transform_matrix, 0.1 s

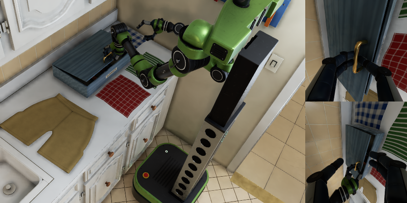R 567 -169 293, 69 26 -67, -63 -23 -74, 61, tips 0 -39 146, 12 39 147, -12 39 147. L 654 37 179, 55 2 -84, -83 -4 -55, 3, tips 0 10 145, 12 -10 146, -12 -10 146. Base. Camera -259 1169 1539, 28 -58 -77, -79 -59 15
right matrix: 0.348 -0.629 0.695 0.567 -0.937 -0.234 0.257 -0.169 0.001 -0.741 -0.671 0.293; gripper: 0.061; thumb: 0.000 -0.039 0.146; index: 0.012 0.039 0.147; middle: -0.012 0.039 0.147
left matrix: 0.044 -0.834 0.549 0.654 -0.999 -0.037 0.024 0.037 0.001 -0.550 -0.835 0.179; gripper: 0.003; thumb: 0.000 0.010 0.145; index: 0.012 -0.010 0.146; middle: -0.012 -0.010 0.146
base: 0.000 0.000 0.000

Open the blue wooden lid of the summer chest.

right gripper: 0.060; thumb: 0.000 -0.040 0.146; index: 0.012 0.038 0.147; middle: -0.012 0.038 0.147
left matrix: 0.044 -0.828 0.559 0.656 -0.999 -0.036 0.025 0.037 -0.001 -0.560 -0.829 0.188; gripper: 0.000; thumb: 0.000 0.002 0.141; index: 0.012 -0.002 0.143; middle: -0.012 -0.002 0.143
